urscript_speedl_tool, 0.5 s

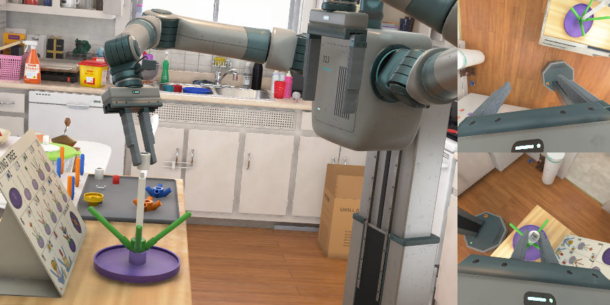R -157 374 1533, 30 86 -41, -80 0 -60, 27. L 203 176 1313, 0 100 0, -42 0 91, 128. Camera 1519, 2 22 98, 100 -9 0

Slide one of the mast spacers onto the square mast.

speedl(in_tool([-0.020, 0.003, 0.025, 0.02, -0.02, 0.01]), a=5) # right
rq_move(221) # right
speedl(in_tool([0.000, 0.000, 0.000, 0.00, 0.00, 0.00]), a=5) # left
rq_move(0) # left
